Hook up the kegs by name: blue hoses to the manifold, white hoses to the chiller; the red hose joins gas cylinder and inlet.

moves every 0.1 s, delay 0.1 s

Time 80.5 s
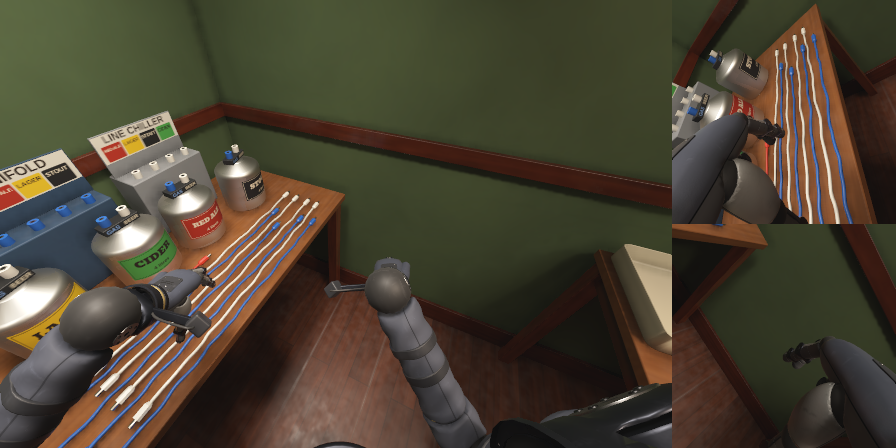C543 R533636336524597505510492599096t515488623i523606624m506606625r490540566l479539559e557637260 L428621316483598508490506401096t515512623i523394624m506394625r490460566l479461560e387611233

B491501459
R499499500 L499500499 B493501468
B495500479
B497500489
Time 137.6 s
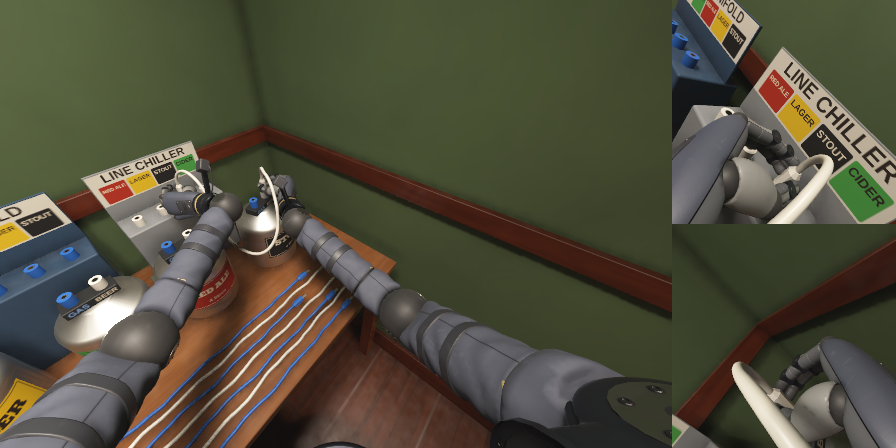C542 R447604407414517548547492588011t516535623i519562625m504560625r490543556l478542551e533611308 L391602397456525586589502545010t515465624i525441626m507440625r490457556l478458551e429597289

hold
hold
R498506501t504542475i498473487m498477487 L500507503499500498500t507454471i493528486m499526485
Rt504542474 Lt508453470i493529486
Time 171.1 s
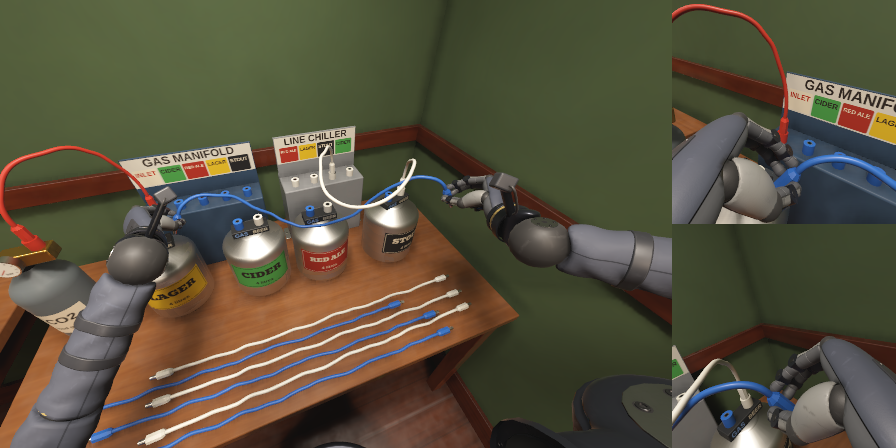C543 R565583368449551569566473570012t514532624i524559625m506560625r490543556l478542551e634551269 L409596360507562578591527470012t515468624i524441625m506441625r490457556l478458551e405619252

R489491536506510514500 L518487538512493491500e528493532
R487497537506510514500 L517489539511493491500t501484495i498508497e515484531
R486502537506510514500 L516491539511493491500t502482494i498509497m499510496e506477532
R486510536506509514500t503516495 L515493539512493491500t502480493i498510496m499511495e505475531
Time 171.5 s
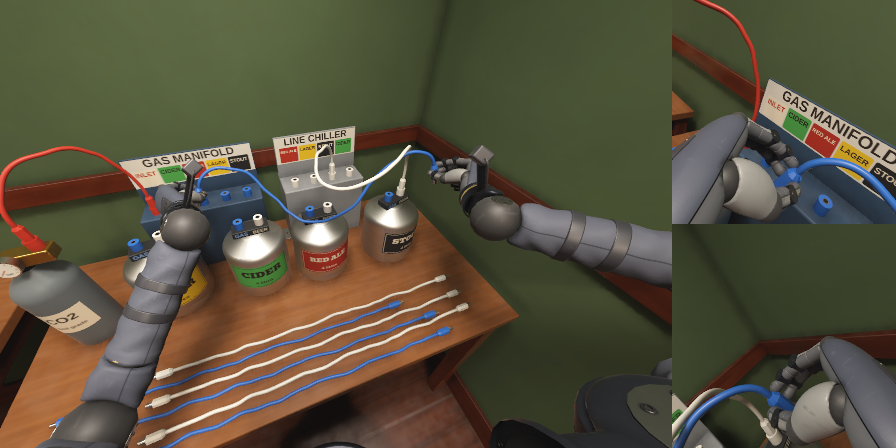C543 R560579384451534580580483557012t514533624i523559625m506560625r490543556l478542551e628563286 L417590378505547588597519485012t515467624i524441625m506441625r490457556l478458551e416616267

R486516533506509513500t503518494i499490497m499491496 L513496538512492492500e515479528
R488522526504507509500t503521493i498489496m499490496e474534523 L510499533511493492500e523486523
R492525519502504505500t503522492m499490495e479535512 L508502526509495493500i498509497e522490517
R496521510501502503500t503518494i498491497m500491496e487525504 L504504517505497496500
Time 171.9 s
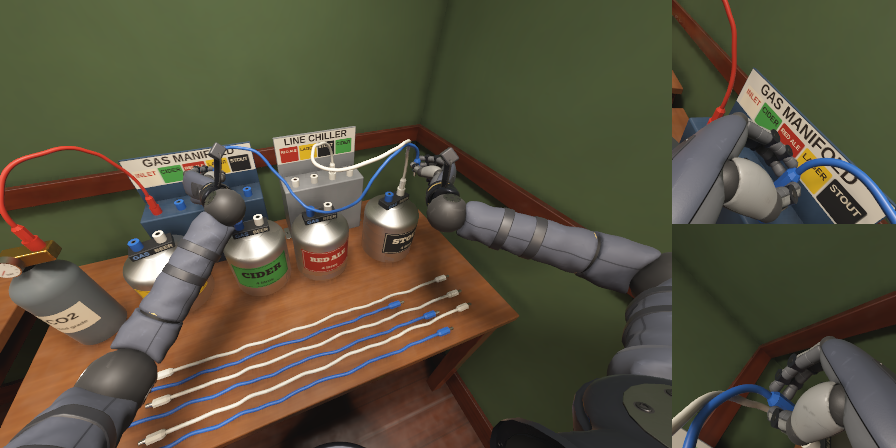C543 R555583397456520587588494546012t514533624i524559626m506560625r490543556l478542551e617576299 L422587393500533595600509497012t515468624i524441625m506441625r490457556l478458551e422607279

R498512504t502515495i499492497m500493497e493514501 L502504510502498498500
R499505501 L500502504501499499500
hold
hold
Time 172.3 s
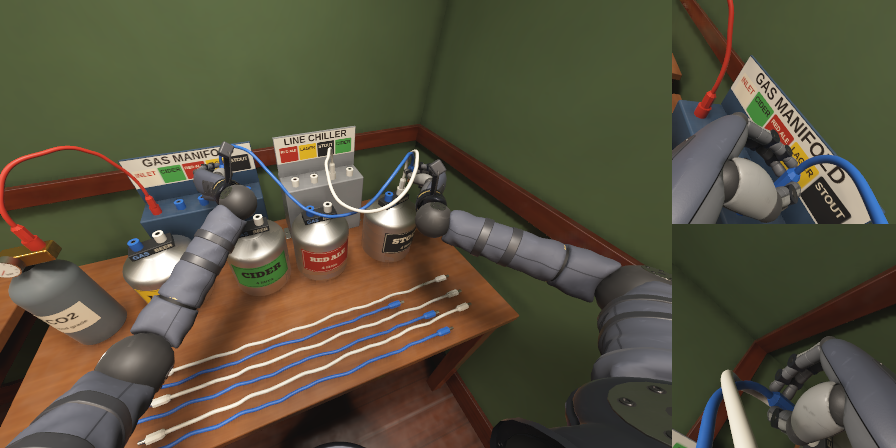C543 R553591402457517589590497544012t514533624i524559625m506560625r490543556l478542551e613584300 L424589400497526597600504502012t515467624i523441625m506441625r490457556l478458551e427604283

hold
hold
L499500499
hold
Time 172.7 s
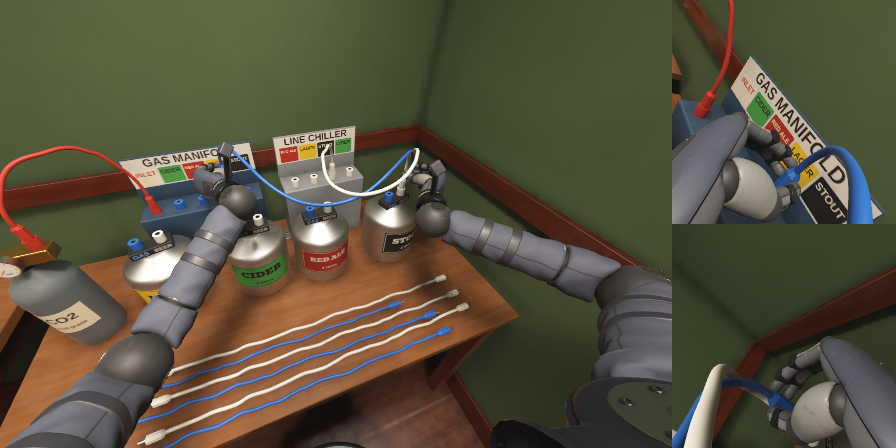C543 R553591402457517589590497544012t514533624i524559625m506560625r490543556l478542551e613584300 L423589400497526597600504502012t515467624i523441625m506441625r490457556l478458551e427604283

hold
hold
hold
R494501499
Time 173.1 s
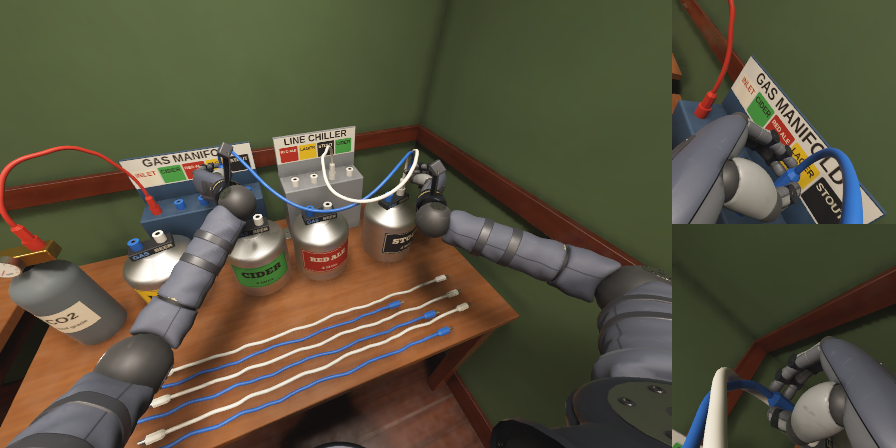C543 R553591402457517589590497544012t514533624i524559625m506560625r490543556l478542551e613584300 L423589400497526597600504502012t515467624i523441625m506441625r490457556l478458551e427604282

R488503499500500499500e491512503 L501500500
R481507499e485520504 L507502503
R478511500500500499500e481524505 L515506507
R480515500e481525502 L522513509500500501500
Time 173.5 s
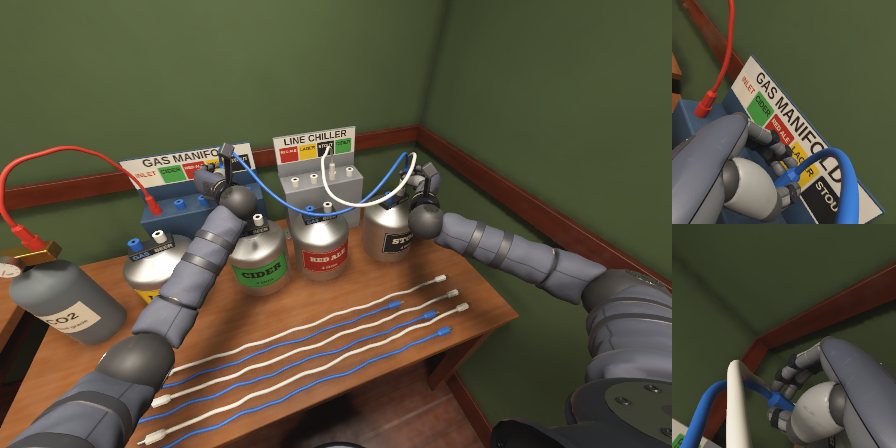C543 R549592402457517589590496544012t514533624i524559625m506560625r490543556l478542551e610588301 L424589401497526597600504502012t515467624i523441625m506441625r490457556l478458551e428604283

R484517499501500499500e483524499 L525518510e515495507
R491514499e488518497 L518517507e508495505
R496510499e493512496 L507514502e501497502
R498507499e496509496 L501510500
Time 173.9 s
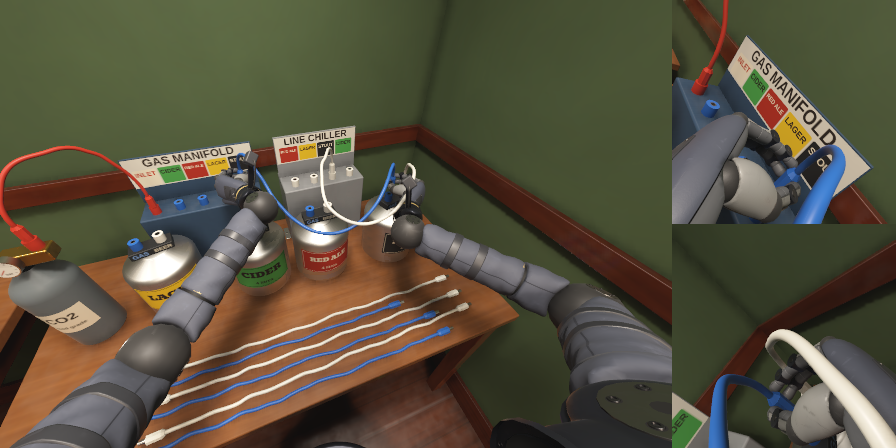C543 R542599402458518589590494544012t514533624i524559625m506560625r490543556l478542551e602598301 L433596404497526597600505502012t515467624i523441625m506441625r490457556l478458551e433602285

R499506499e496508496 L499507500
R500505500e496508496 L500505500
R501505500e497507496 L501505500
R501503500
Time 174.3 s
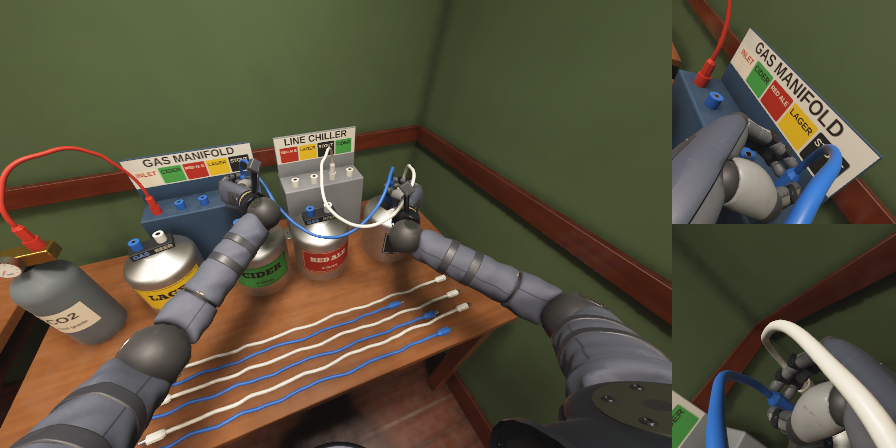C543 R541602402457517589590494544012t514533624i524559625m506560625r490543556l478542551e601602299 L434600405497526597600505502012t515467624i523441625m506441625r490457556l478458551e433602285

L500502499
hold
hold
R499505501t503520493i497489496m500490495 L500505501t502475490i498512495m499513493
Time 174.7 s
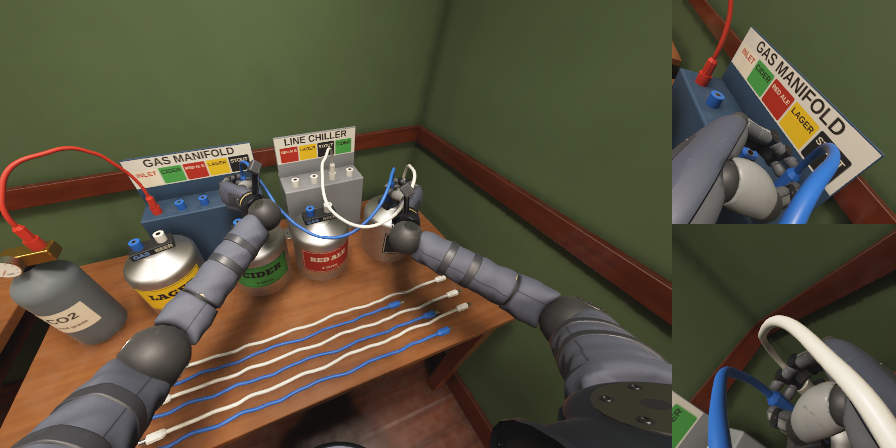C543 R542603402457517589590494544012t515533624i524559625m506560625r490543556l478542551e601603299 L434600405497526597600505502012t515467624i523441625m506441625r490457556l478458551e433603286

R499509501t504532486i496483493m500484492r500500501e494509497 L500509502t504462481i497519492m499519489l500500501
R498511501t506543475i495476488m499479487e493512495 L501511502499500500500t505459477i496522490m499522487
R497512502m498479488e493511496 L502513503t505458476i496523489m499523487e499499501
R498509503r500501499 Lt505457475m499522488l501500500e498498501
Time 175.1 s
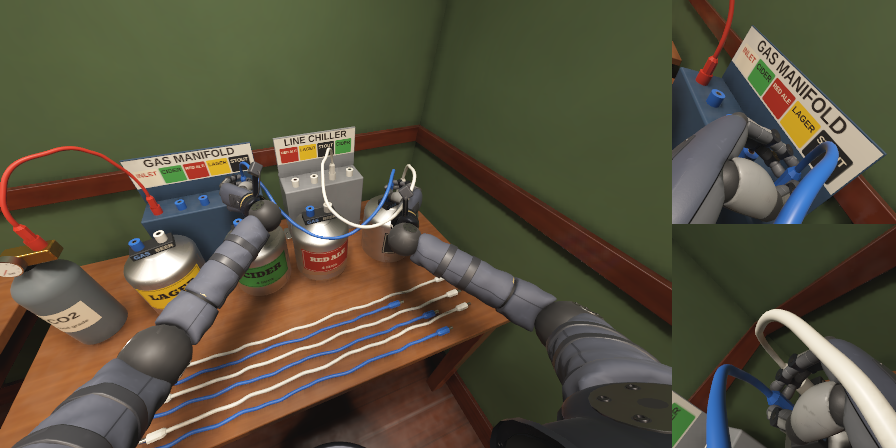C543 R541604402458517589590494544011t516533624i523559625m508559625r490543556l478542551e599606298 L434601405497525597600505502010t516466624i525441625m505441624r490457556l478458551e434603286

Rm499478487
Rt506544475i493475489m499477488 L501508504i496526488m498523488
hold
hold
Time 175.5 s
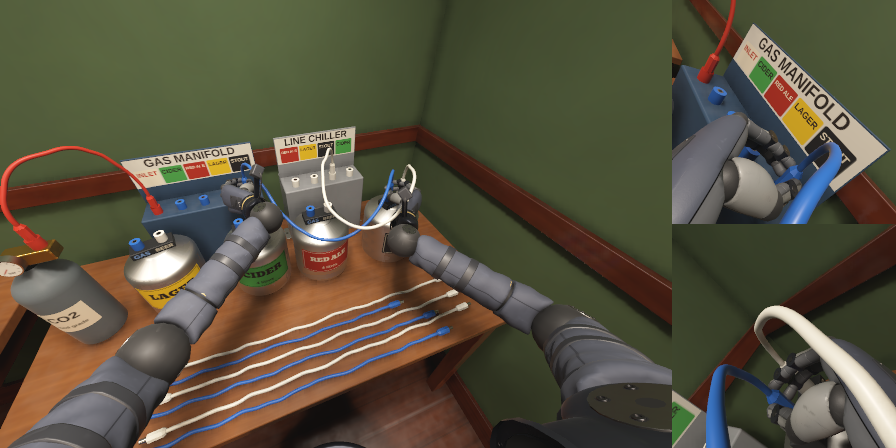C542 R541604402458516589590494544010t516535624i526559625m506560625r490543556l478542551e598607298 L434602405497525597600505502010t518465623i521440625m507441625r490457556l478458551e433602287

hold
R499505503498500503500t505545473i493473487m498475486 L500505503499500500500t504456473m498524487
R500505503498500505500t506546471i493472486m498474485e497506496 L500504503499500501500t505455472i494527487m498524486
R500508503e494510494 L501507504
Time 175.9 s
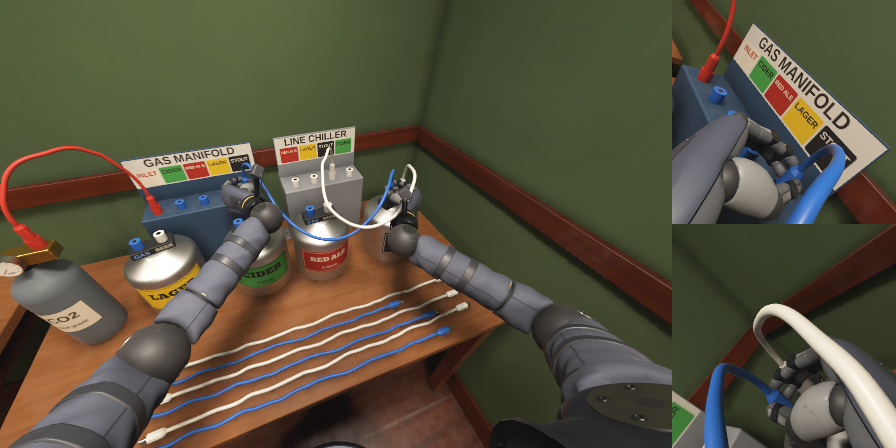C542 R541605402458516589590495544010t517536624i525560626m507560625r490543556l478542551e598607298 L434602405497526597600505502010t518465624i525440626m507442625r490457556l478458551e433602287

R498511502i494471486e493510494 L501511504e500497502
R497513503e493509495 L502513505
R497514504e493509495 L502514506
R497514504 Li493528486
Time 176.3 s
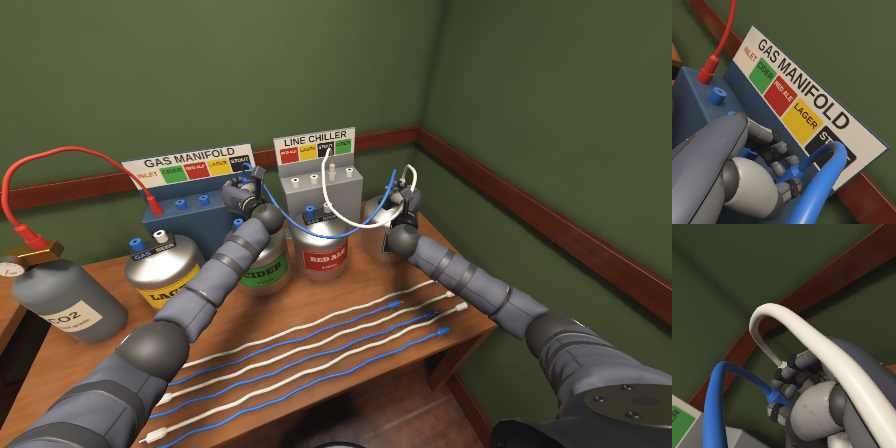C542 R541605403457514589590497543010t517536624i525561626m506560625r490543556l478542551e596610297 L434603406496525597600507502009t518465623i525440626m506442625r490457556l478458551e433601288

R497514504
Li493527487
hold
hold
R496513504497500498500 L501513505499501498500
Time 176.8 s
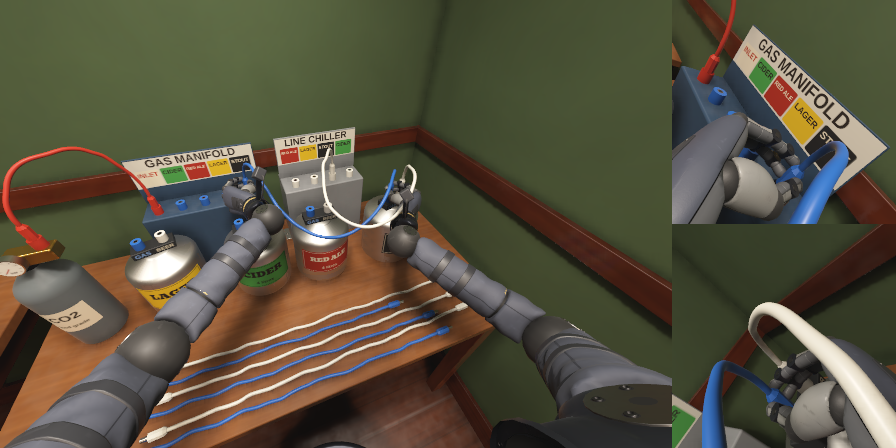C542 R541605403457514589590497543010t517536624i525561626m506560625r490543556l478542551e595612296 L434603406496524597600507503009t519465623i526440626m506441625r490457556l478458551e433601288

R496513503498500496500e495507497 L501513505500501498500
R496515504e493510494 L501515506
R496518505e492510494 L502518506
R496520505e492510494 L502520507
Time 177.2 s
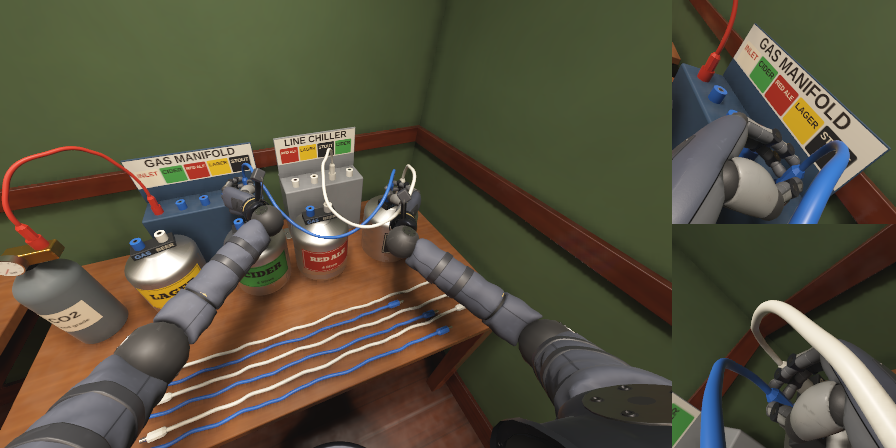C542 R541605403458515590590494543010t518536624i526561626m506560625r490543556l478542551e594613296 L434603406496523597600506502009t519465623i527440626m506441625r490457556l478458551e432602288

R496522506e492510494 L502521508e502499502
R496522506e492509494 L502521508e501498502
R497520506e493508494 L502522508
Re495506496
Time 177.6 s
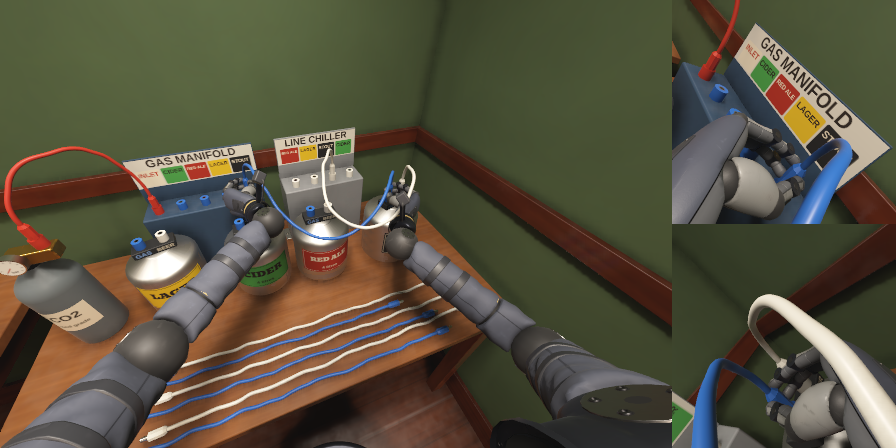C542 R541607404459514590590493543010t518536624i526561627m506560626r490543556l478542551e591616294 L434604407496522598600506502009t522464623i527439626m506441625r490457556l478458551e432601289

hold
hold
R498509503e497505495 L501509504
R499500501e496507493 L499500500
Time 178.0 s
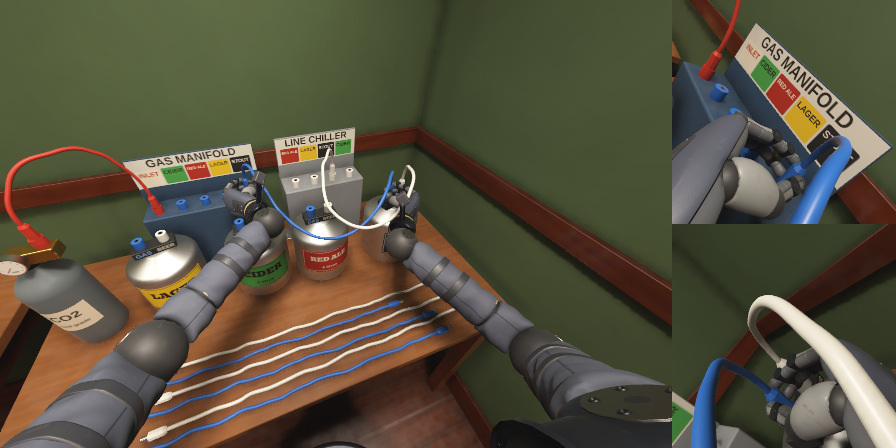C542 R541607404458514590590493543010t518536624i526561627m506560626r490543556l478542551e590617294 L434604407496522597600506502009t522464623i527439626m506441625r490457556l478458551e432601289

R500496500e498504496 L499496501
R500495500 L500494501
R500495500
Rt507547470i493470485m499472484 L501496500
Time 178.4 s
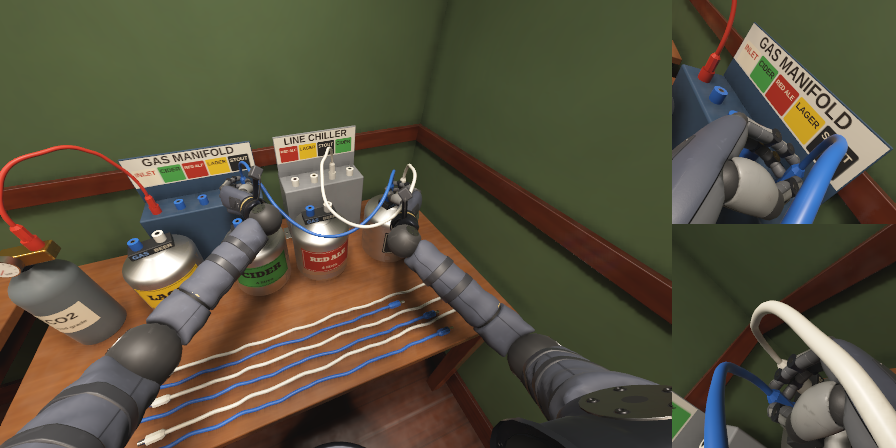C543 R541605401458518589590494543010t516536624i525560626m506560626r490543556l478542551e589618289 L434602404497525597600506502009t520464623i527439626m505442625r490457556l478458551e430601285

hold
hold
R500499499 L500498500t503460477i493525488m500522487
R500501500 L500500500t501480492i496512496m500511495
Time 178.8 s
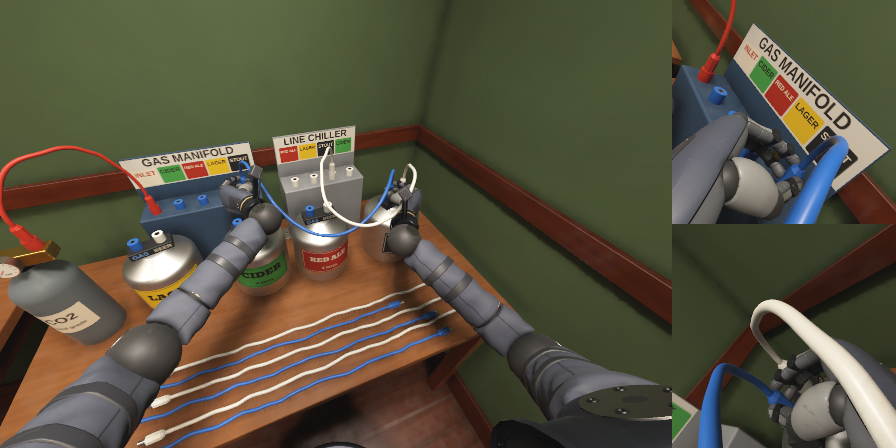C543 R541605401458517589590495543009t515535624i525559626m505560626r490543556l478542551e589618289 L434602404497525597600506502009t520464623i526439626m505442625r490457556l478458551e430601285

Lt500501500i501500500m500499500
Lt500502500i502499500m500498500
Lt500502500i501498500m500497500
Lt500503500i500497500m500496500
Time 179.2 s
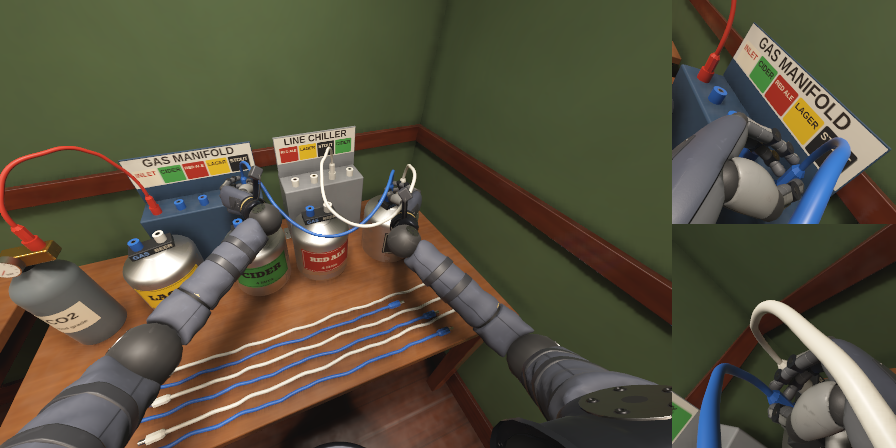C543 R541605401458517589590495543010t515535624i525559626m505560626r490543556l478542551e589619289 L434602404497525597600505502014t520467624i527437627m505440625r490457556l478458551e430601285

Lt498505500i499495499m500494500r500501502l500501501
L499500500t497505501i498497499m501496500r500502506l500501503
L500499501t497503501i498500499r500501505l500501503
L501500502t498501501m501500500l501501505
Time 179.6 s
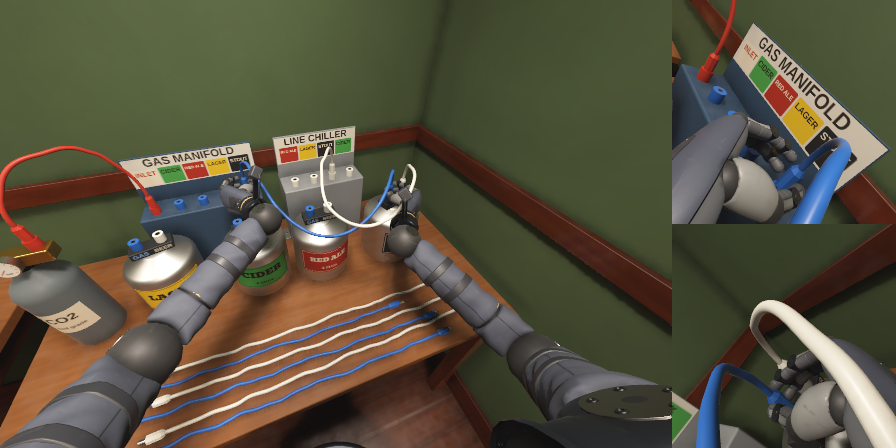C543 R541605401458517589590495543010t515535624i525559626m505560626r490543556l478542551e589619290 L434602404497525597600505502023t518471624i525433626m505434625r490458558l478459552e430601286

L501503501t498500500i499501500r500500502l500500503
L501503500r500500502l500500503
Lr500500502
Lr500500502
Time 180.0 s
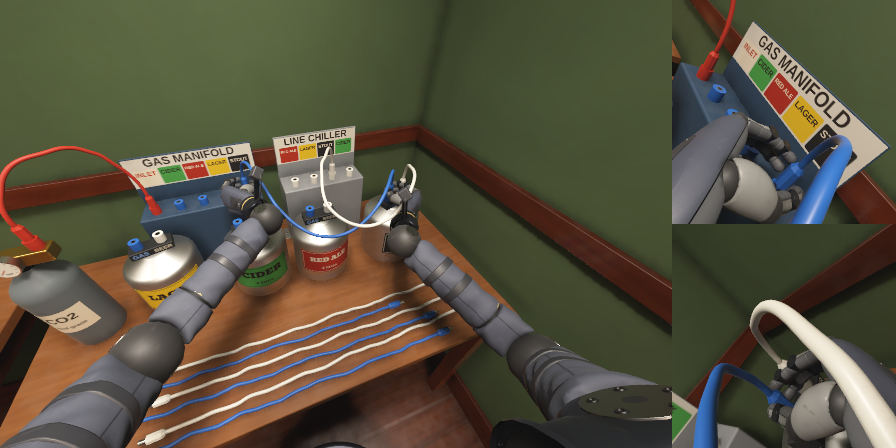C543 R541605401458517589590495543010t515535624i525559626m505560626r490543556l478542551e589619290 L434603405497525597600505502023t515472624i524434625m506434625r490459563l478460558e431601286

Lr500500502l501500501
hold
L500502500r500501501
L501504500l500501501
Lr500501501
hold
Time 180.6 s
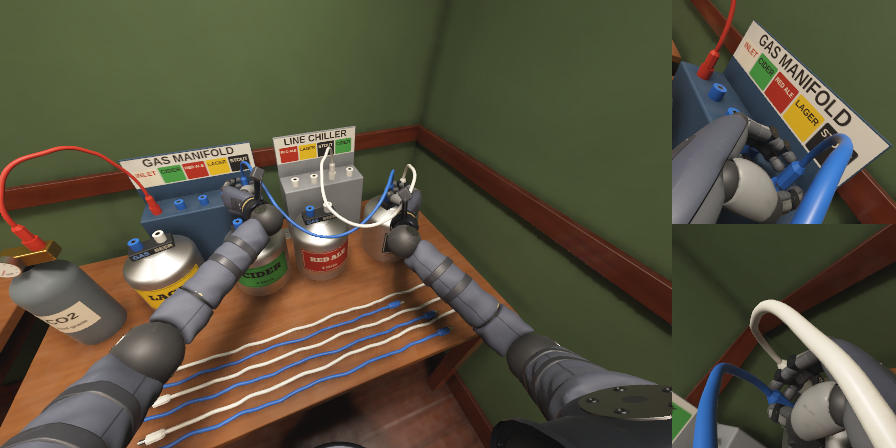C543 R541605401458517589590495543010t515535624i525559626m505560626r490543556l478542551e589619290 L434603405497525597600505502024t515472624i524434625m506434625r490459565l479460559e431601286

hold
L500502501l501500500
L500504501
hold
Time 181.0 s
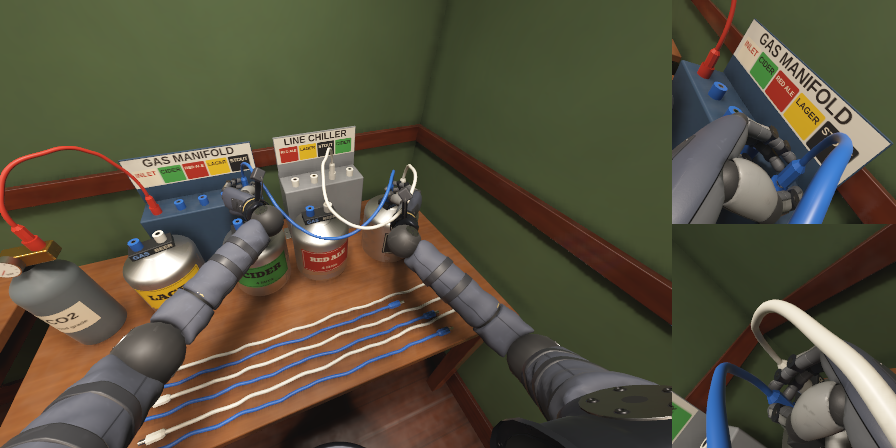C543 R541605401458517589590495543010t516535624i525560626m505560626r490543556l478542551e589619290 L435604405497525597600505502024t515472624i524434626m506434625r490460566l478461559e431601286

L500501500
hold
L500500500
L500499500
L498493499500500497500
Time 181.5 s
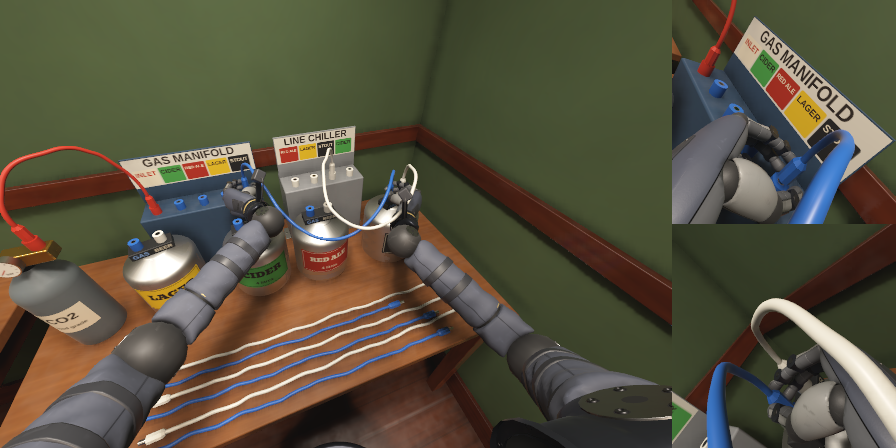C543 R541605401458517589590495543010t516535624i525560626m505560626r490543556l478542551e589619290 L435605405497525597600505502024t515472624i524434626m506434625r490460566l479461559e432601286

L497488499500500495500
L497491499500500496500
hold
hold
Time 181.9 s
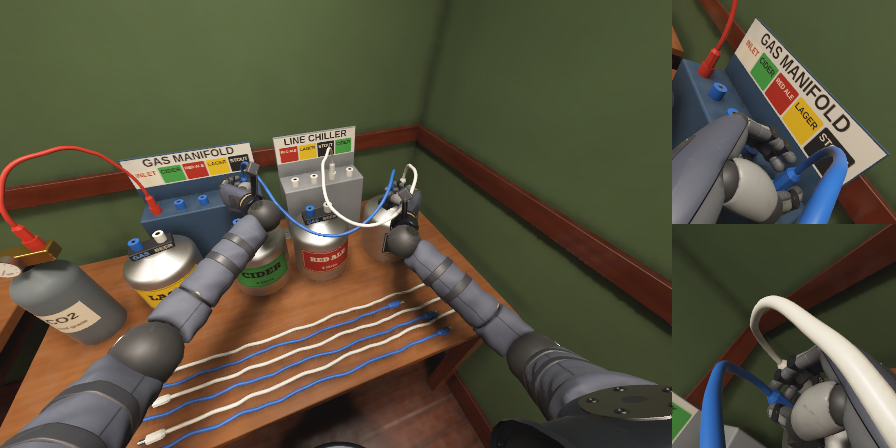C543 R541605401458517589590495543010t516535624i525560626m505560626r490543556l478542551e589619290 L434601405498525597600500502024t515472624i524434625m506434625r490460566l479461559e431601286

hold
hold
hold
Lt500495500i500505500m500505500
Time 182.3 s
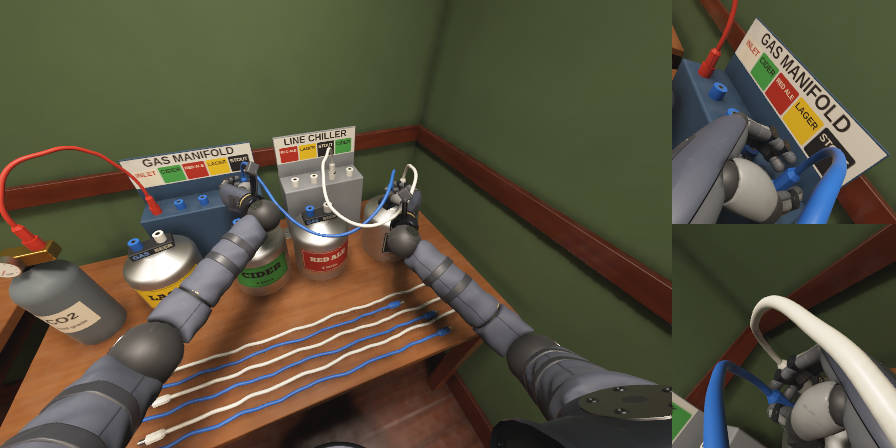C543 R541605401458517589590495543010t516535624i525560626m505560626r490543556l478542551e589619290 L434602405498525597600500502024t515472624i524434625m506434625r490460566l479461559e431601286

hold
Lt500495500i500506500m500505500
Lt500501500i500506500m500506500
Li500504500m500500499
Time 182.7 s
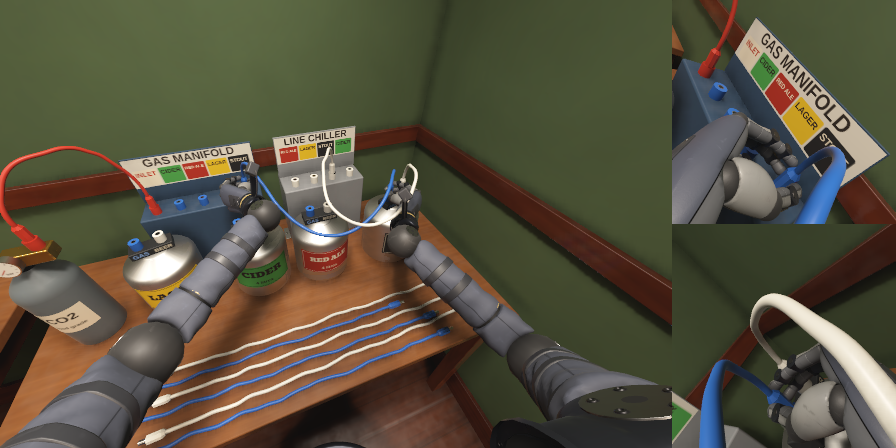C543 R541605401458517589590495543010t516535624i525560626m505560626r490543556l478542551e589619290 L434602405498525597600500502016t515469625i524439626m506438626r490460566l479461559e431601286

Lt501489497i499504498m500504497r500500499
Lt503474491i498508496m500509495r500500497l500500498
Lt504465484i497514493m499515493
Lt504467485i497516493r500500497l501500497
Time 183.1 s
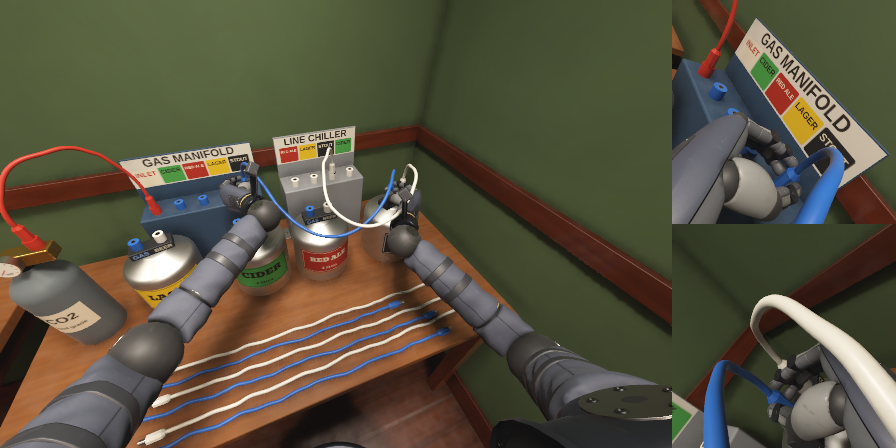C543 R541605401458517589590495543010t516535624i525560626m505560626r490543556l478542551e589619290 L434602405498525597600500502012t515467624i524440625m506440625r490460564l479461558e431601286

Lt504469486r500500497
Lm500516493l501499498
L500500501r500500497l500500498
hold
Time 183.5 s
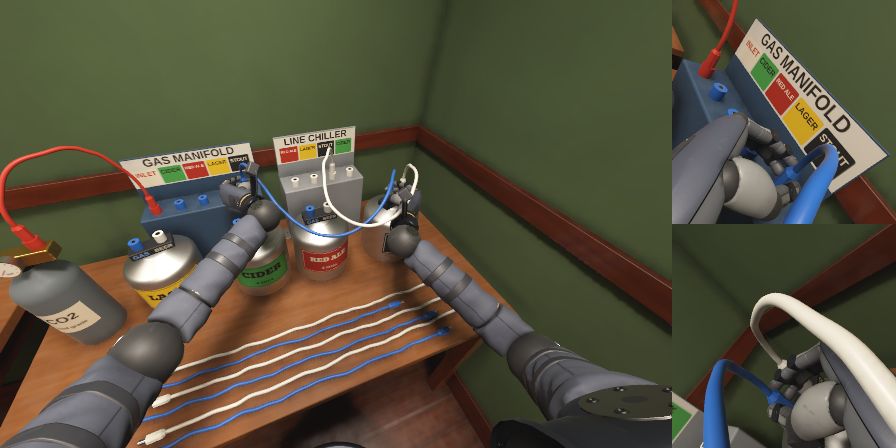C543 R541605401458517589590495543010t516535624i525560626m505560626r490543556l478542551e589619290 L434601405498525597600500502011t515466624i524440625m505440625r490460561l479461556e431601286

L500500501r500499497l500500498
hold
hold
L501503502499500502500t504464482i497520492m500518491r500499498l500499498
L503506503498500504500t506456474i496524489m499522488
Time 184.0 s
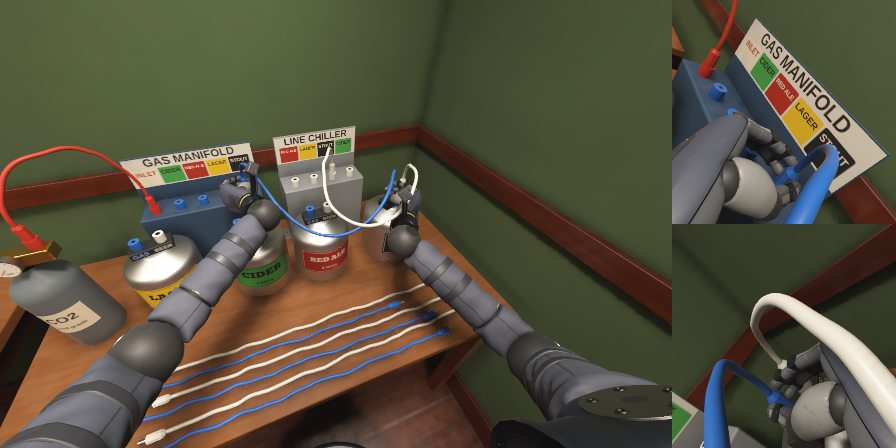C543 R541605402458517589590495543010t516535624i525560626m505560626r490543556l478542551e589619290 L434601405498525597600500502011t515466624i524440625m505440625r490459558l479460553e431601286

L503508502498500503500t506455472i494525488m498523487r500499499l500499499
L502511502t506454471i494526487m496525486r500499499l500499499
L502513502i495527487
L502515502t506455472r500499499
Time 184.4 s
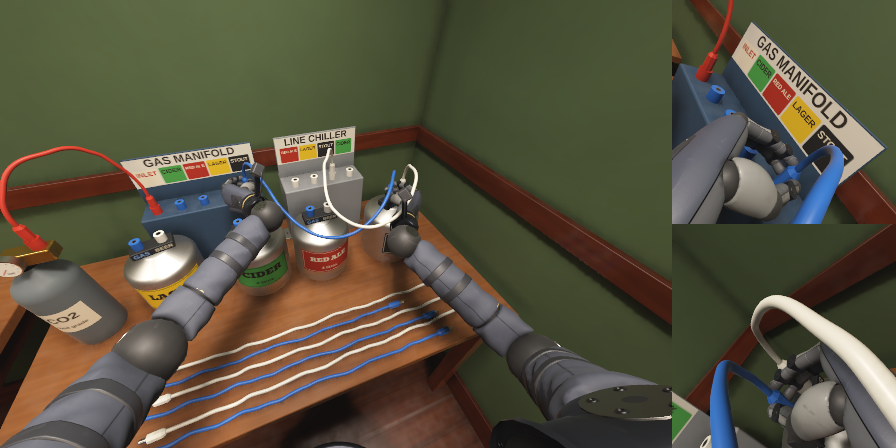C543 R541605402458517589590494543010t515535624i525560626m505560626r490543556l478542551e589619290 L435602406497526597600505502011t516465623i524440625m507439625r490458556l478459551e432600287

hold
Lt506455471i494526487
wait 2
L501513502500500497500
L500513501502500496500
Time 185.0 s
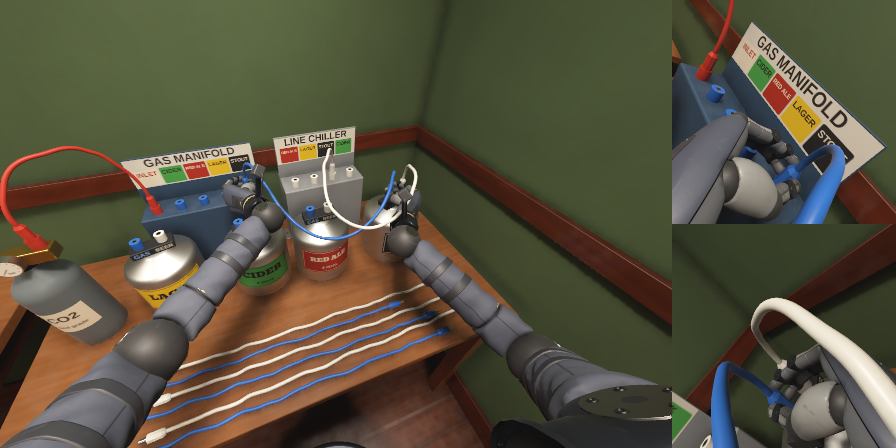C543 R541605402458517589590494543010t515535624i525559626m505560626r490543556l478542551e589619290 L435602406497525597600505502010t516464623i525440626m507439625r490457556l478459551e432600287

L501516501
L501518502
L502520503
L501522503
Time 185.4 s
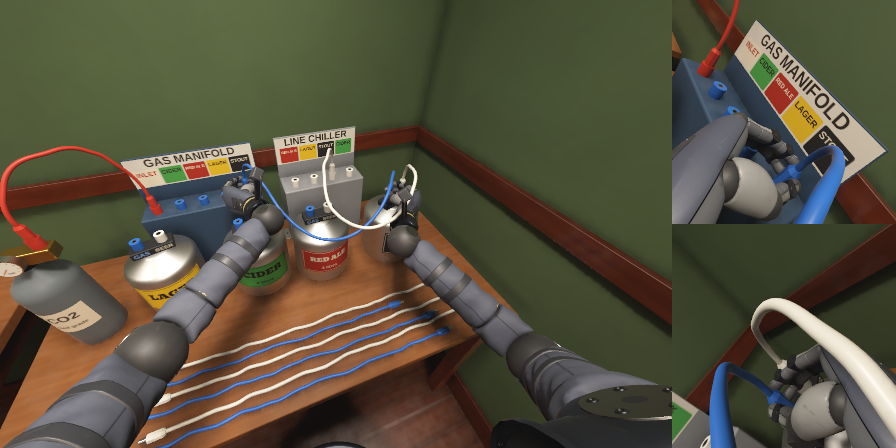C543 R541605402458517589590494543010t515535624i525559626m505560626r490543556l478542551e589619291 L435603406497521598600503502010t516464623i525440626m507439625r490457556l478459551e432601287

L501523503
L501523503
hold
L502519503
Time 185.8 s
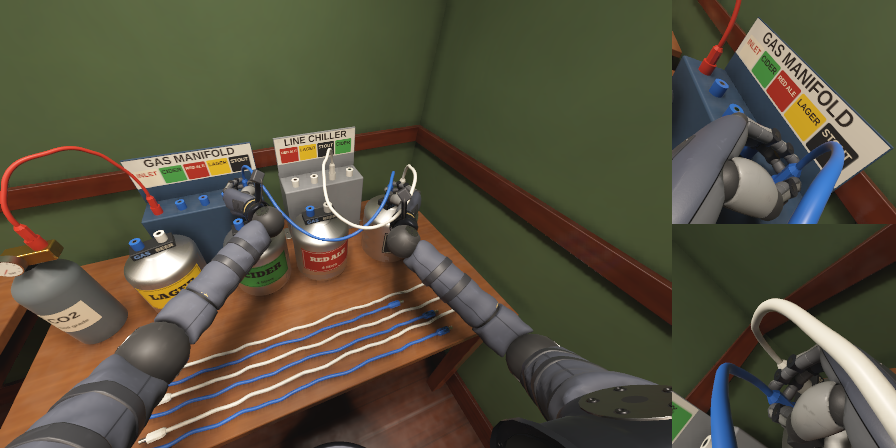C542 R541605402458517589590494543010t515536624i525559626m505560626r490543556l478542551e589619291 L434604406497521598600503502010t518463623i526438626m507438625r490457556l478459551e433602287

hold
hold
L501509502
L500500500e494499499
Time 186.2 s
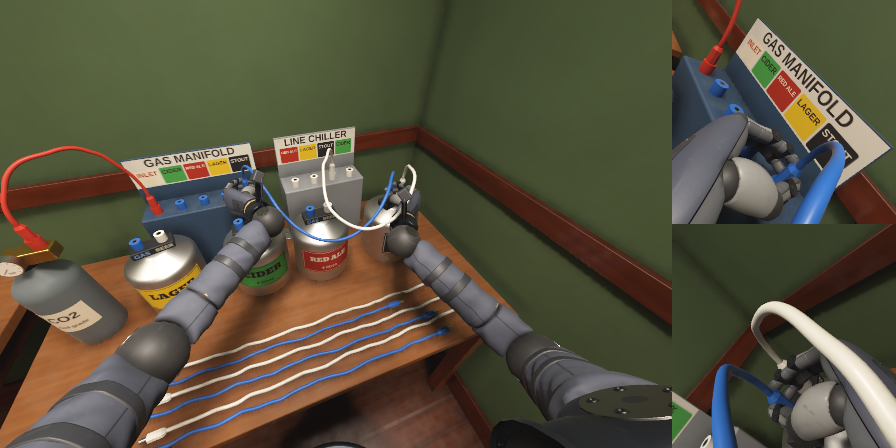C542 R541605402458517589590494543010t515536624i525559626m505560626r490543556l478542551e589619291 L434604406497521598600503502010t518463623i526438626m507438625r490457556l478459551e433602287

L500497500
L501495500
L501495500
R500501500t506544474i493473487m499474486 L500496500
